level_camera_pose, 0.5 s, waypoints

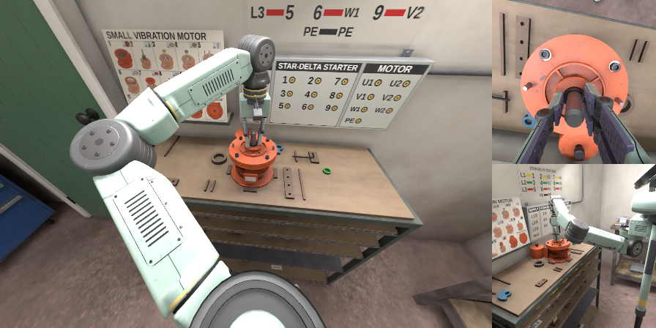R 25 321 462, 1 100 0, -100 1 -6, 27. Base. Head 9 43. Camera 495, 0 68 73, 100 0 0
R506580366501600500400501494027 B500500500 E500500

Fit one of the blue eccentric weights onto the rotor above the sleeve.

R506580365501600500400501494042
